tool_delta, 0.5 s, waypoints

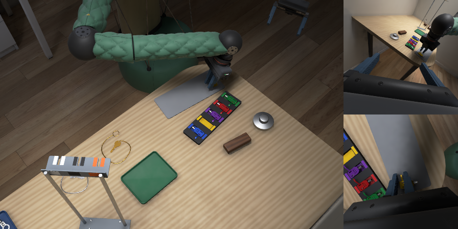R 98 1182 898, -31 94 -13, -41 -1 91, 15. L 392 1066 1073, -41 38 -83, -91 -15 38, 110. Camera 1963, -3 84 54, 100 4 0

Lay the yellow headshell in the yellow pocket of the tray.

R497500507500500499485 L500500500
